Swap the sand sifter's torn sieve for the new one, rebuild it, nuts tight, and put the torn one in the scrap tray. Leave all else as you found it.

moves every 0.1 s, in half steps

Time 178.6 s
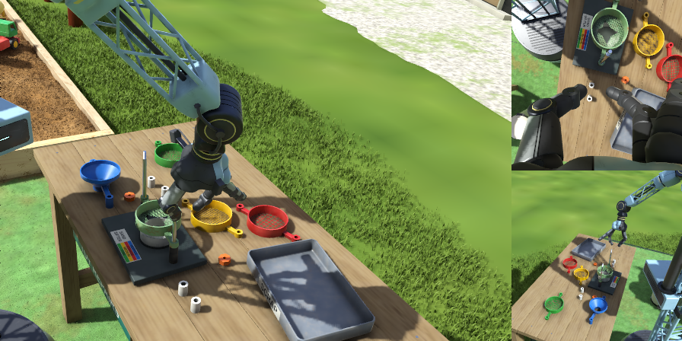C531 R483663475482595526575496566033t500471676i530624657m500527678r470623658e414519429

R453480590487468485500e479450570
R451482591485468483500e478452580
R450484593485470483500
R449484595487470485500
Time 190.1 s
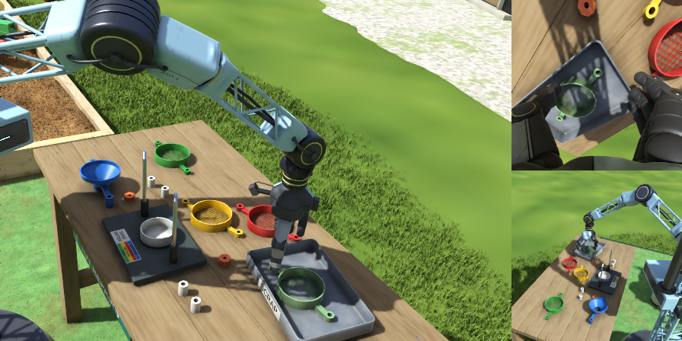C531 R539699499500600500528500596125t500425676i530573678m500573678r470573678e453564458

R440502590e494470541
R439502592
R437504590
R437504590
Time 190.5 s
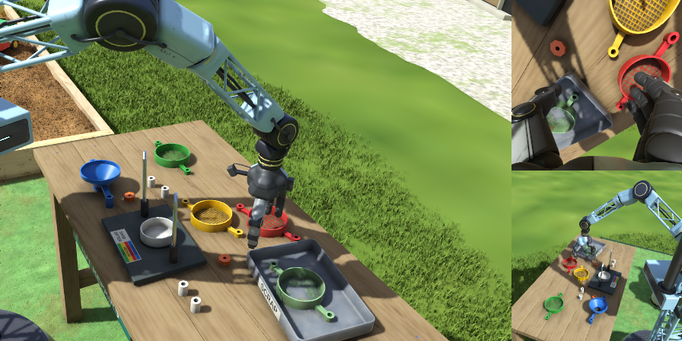C531 R526700518500600500528500596125t500425676i530573678m500573678r470573678e451557468

R437502590
R439502592500498500500
R438502589
R440502590
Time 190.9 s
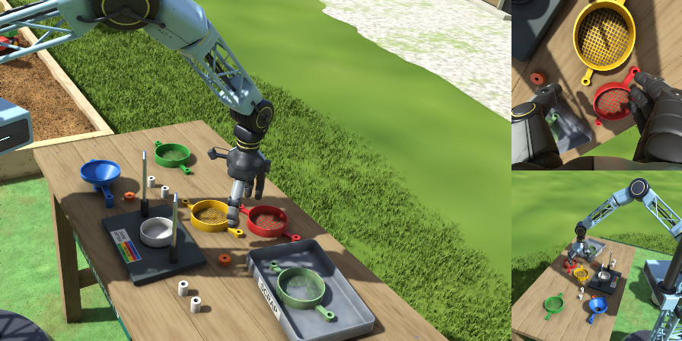C531 R512701538501600500527500596125t500425676i530573678m500573678r470573678e449552481

R437504590e491492554
R437504590
R438502589
R439502592
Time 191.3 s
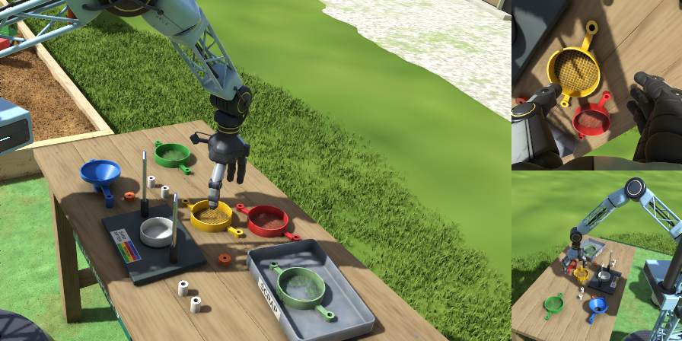C531 R499701557500600500527500596125t500425676i530573678m500573678r470573678e447550494

R437502590
R438502589
R440502590
R439504592
